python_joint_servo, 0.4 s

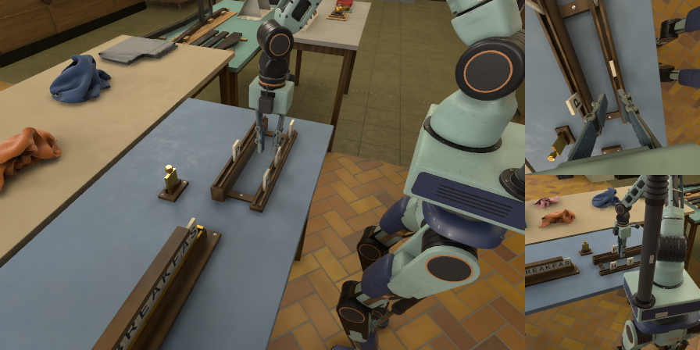R joints 19 38 36 119 -40 34 -56, 448 78 112, 1 1 -100, -99 -17 -2, 26. Torso joints 424. Base. Camera 149 693 612, 34 -67 -66, -88 -47 2
arm.servo_j([0.336, 0.672, 0.621, 2.071, -0.690, 0.594, -0.969])
arm.gripper.move(0.026)
torso.move(0.424)
base.move(0.000, 0.000, 0.000)

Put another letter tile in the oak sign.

arm.servo_j([0.455, 0.662, 0.602, 2.105, -0.704, 0.570, -1.079])
